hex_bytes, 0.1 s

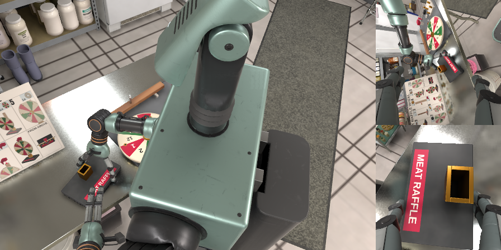R -272 1105 542, -14 91 -39, -93 1 36, 126, tips 0 -73 146, 12 71 146, -12 69 146. L -189 880 301, -7 57 82, 5 82 -57, 126, tips 0 75 145, 12 -74 147, -12 -74 147. Base. Camera 1127, 6 81 58, 100 -8 0

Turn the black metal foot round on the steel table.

7FC8117FF8557FF7471DB800800800800800800800800800800800800800800800000800800800800800800800800800800800800
